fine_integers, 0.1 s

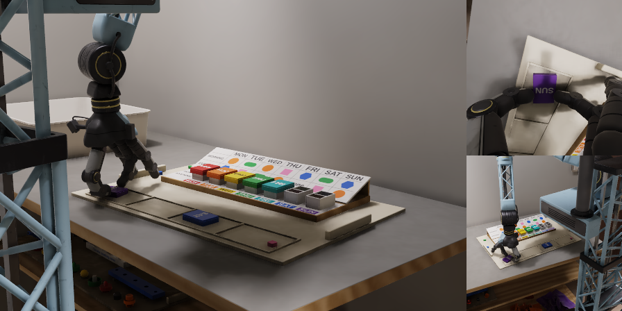R 422 274 819, 8 1 -100, 98 19 8, 34, tips 0 -30 158, 30 115 165, 0 27 160, -30 115 165. Camera -504 -773 1199, 77 60 -22, 61 -79 0
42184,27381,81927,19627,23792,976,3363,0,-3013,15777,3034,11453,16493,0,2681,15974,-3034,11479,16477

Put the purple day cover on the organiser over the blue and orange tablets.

42260,27276,82010,19630,23792,972,1867,0,-2931,15805,3034,11120,16712,0,2409,15873,-3034,11127,16732
